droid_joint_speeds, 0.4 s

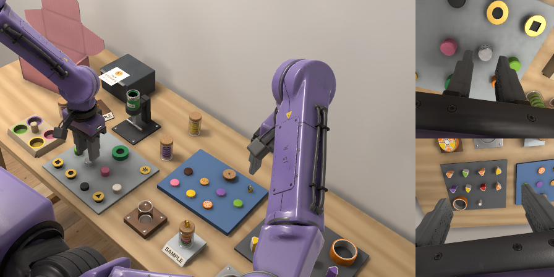R joints 147 70 58 99 57 140 153, 440 -389 308, 0 0 -100, 0 100 0, 94. L joints 140 10 28 112 -28 -47 62, 444 116 56, 0 0 -100, 0 100 0, 32. Torso joints 687. Base. Camera -163 -599 983, 62 38 -69, 57 -82 7

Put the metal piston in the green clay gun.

[0.00, 0.00, 0.00, 0.00, 0.00, 0.00, 0.00, 0.00, -0.05, -0.03, -0.02, -0.01, -0.04, 0.07, 0.00, 0.66, 0.000, 0.000, 0.000, 0.000]
